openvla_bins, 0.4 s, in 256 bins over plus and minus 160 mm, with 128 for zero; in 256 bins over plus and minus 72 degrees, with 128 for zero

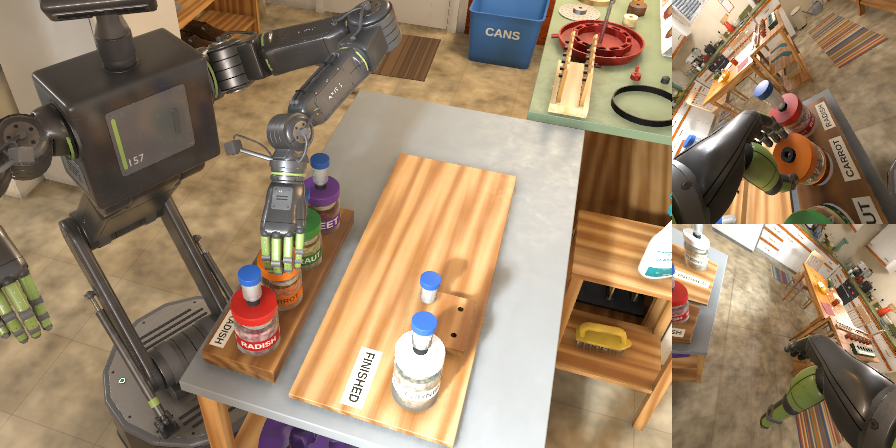R -445 110 931, 0 73 68, 65 51 -56, 96, tips 15 -12 123, 21 106 124, 4 106 125, -13 107 122, -28 104 102. L -105 54 1185, 1 75 66, 13 -65 75, 57, tips 10 -11 124, 21 -82 125, 4 -83 124, -12 -82 121, -28 -84 109. Base. Camera 991, 0 -74 -68

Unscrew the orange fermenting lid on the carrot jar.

128 128 128 128 128 128 255 128 128 128 128 128 128 128 128 128 128 128 128 128 128 128 128 127 128 127 79 83 111 128 130 128 128 128 128 128 128 128 128 130 128 128 132 128 128 128 128
